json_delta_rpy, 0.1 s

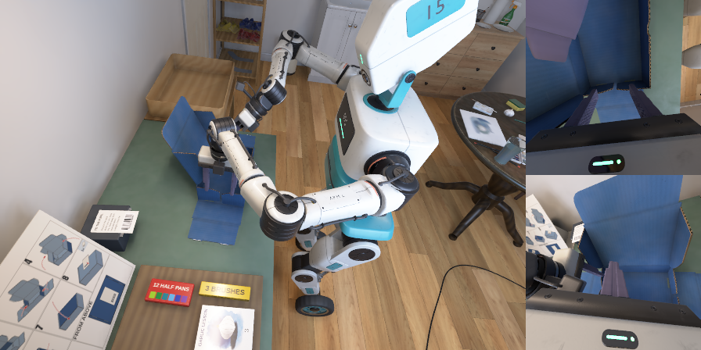R 537 31 185, 64 32 -69, -3 -90 -44, 0. L 505 125 81, 3 -1 -100, -100 3 -3, 75. Base. Camera 398 709 826, -3 -67 -74, -99 -8 11

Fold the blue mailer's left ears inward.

{"right": {"position": {"x": 19.9, "y": -1.1, "z": 7.5}, "rotation": {"roll": 0.4, "pitch": 0.5, "yaw": 0.2}}}
